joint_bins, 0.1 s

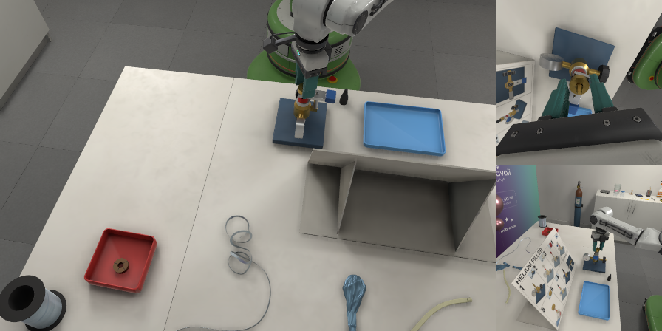R joints -58 54 85 90 -54 -94 -147, 794 50 144, 0 -1 -100, -88 -48 0, 37. Torso joints 542. Base. Camera 1486 84 829, -54 -14 -83, -21 98 -3

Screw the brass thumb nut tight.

128 128 128 128 128 128 128 0 128 128 128 128
